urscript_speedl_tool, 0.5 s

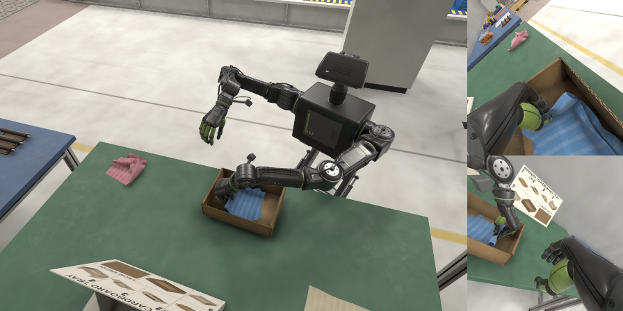R -94 848 885, -15 97 -21, -52 -26 -81, 40, tips 15 19 124, 21 74 126, 4 74 125, -12 75 122, -28 77 109. L -33 984 691, 15 99 2, 92 -13 -37, 0, tips 15 -36 125, 18 -51 126, 4 -49 126, -13 -47 122, -27 -49 110. Base. Camera 1014, -1 73 68, 100 2 0

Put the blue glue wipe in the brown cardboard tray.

speedl(in_tool([0.000, 0.000, 0.000, 0.00, 0.00, 0.00]), a=5) # right
rq_move(150) # right
set_thumb([0.000, 0.000, 0.000]) # right
set_index([0.000, 0.000, 0.000]) # right
set_middle([0.000, 0.000, 0.000]) # right
set_ring([0.000, 0.000, 0.000]) # right
set_little([0.000, 0.000, 0.000]) # right
speedl(in_tool([0.000, -0.014, 0.000, 0.06, 0.01, 0.01]), a=5) # left
rq_move(255) # left
set_thumb([0.000, 0.000, 0.000]) # left
set_index([0.000, 0.000, 0.000]) # left
set_middle([0.000, 0.000, 0.000]) # left
set_ring([0.000, 0.000, 0.000]) # left
set_little([0.000, 0.000, 0.000]) # left
set_base([0.000, 0.000, 0.000])
